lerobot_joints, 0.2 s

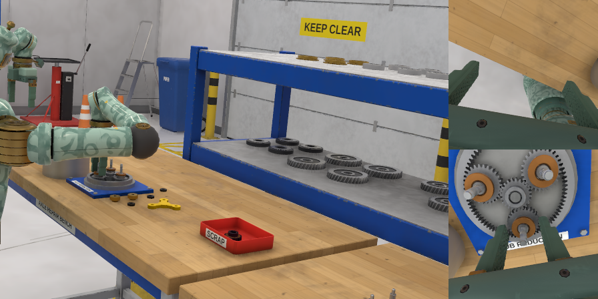R joints 108 38 -78 115 -128 127 47, 472 -139 59, -1 0 -100, -24 -97 0, 41. L joints 147 56 -107 94 164 -135 88, 510 337 198, 0 1 -100, 0 -100 -1, 110. Torso joints 176. Base. Camera -782 -1636 537, 76 62 -19, 64 -76 9
{"right_j1.pos": 108.2, "right_j2.pos": 37.5, "right_j3.pos": -77.6, "right_j4.pos": 114.9, "right_j5.pos": -127.6, "right_j6.pos": 126.8, "right_j7.pos": 47.3, "right_grip.pos": 37, "left_j1.pos": 147.3, "left_j2.pos": 55.7, "left_j3.pos": -106.7, "left_j4.pos": 93.7, "left_j5.pos": 163.9, "left_j6.pos": -135.0, "left_j7.pos": 88.4, "left_grip.pos": 100, "t1.pos": 176.3, "forward.pos": 0.0, "left.pos": 0.0, "turn_left.pos": 0.0}

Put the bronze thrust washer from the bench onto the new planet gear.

{"right_j1.pos": 108.2, "right_j2.pos": 37.6, "right_j3.pos": -77.5, "right_j4.pos": 114.9, "right_j5.pos": -127.6, "right_j6.pos": 126.8, "right_j7.pos": 47.3, "right_grip.pos": 37, "left_j1.pos": 147.4, "left_j2.pos": 55.7, "left_j3.pos": -106.7, "left_j4.pos": 93.7, "left_j5.pos": 164.0, "left_j6.pos": -135.1, "left_j7.pos": 88.4, "left_grip.pos": 100, "t1.pos": 176.3, "forward.pos": 0.0, "left.pos": 0.0, "turn_left.pos": 0.0}
